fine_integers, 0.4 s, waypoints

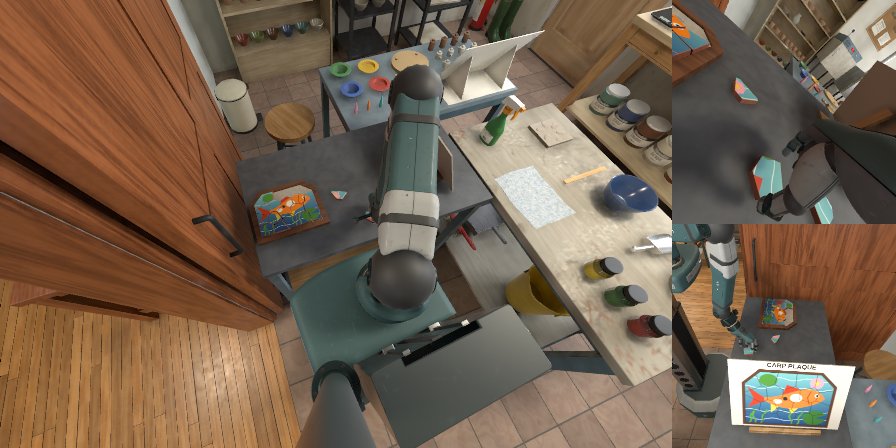R 384 -177 37, -3 -7 -100, 91 -42 0, 42, tips 15 7 125, 15 86 126, 7 43 73. Base. Camera -3 148 937, 40 -17 -90, -40 -92 0
38357,-17667,3657,26104,16686,-929,4232,1469,712,12468,1516,8582,12552,651,4305,7324,0,0,0

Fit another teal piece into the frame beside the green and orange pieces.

38185,-17883,3630,30248,10358,4045,4281,1469,739,12468,1520,8630,12551,652,4312,7342,3,0,1
